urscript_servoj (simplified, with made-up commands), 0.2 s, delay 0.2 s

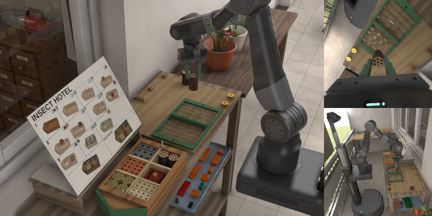R joints 19 32 86 -2 66 32, 480 -217 1029, -7 0 -100, 77 64 -6, 36. Torso joints 492. Base. Camera -94 1282 1995, 35 -74 -58, -90 -43 0
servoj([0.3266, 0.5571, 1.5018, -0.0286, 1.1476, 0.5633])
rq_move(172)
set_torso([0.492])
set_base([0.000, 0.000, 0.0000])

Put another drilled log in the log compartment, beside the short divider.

servoj([0.1179, 0.4768, 1.6269, -0.0133, 1.1493, 0.9407])
rq_move(255)
set_base([0.000, 0.000, 0.0002])
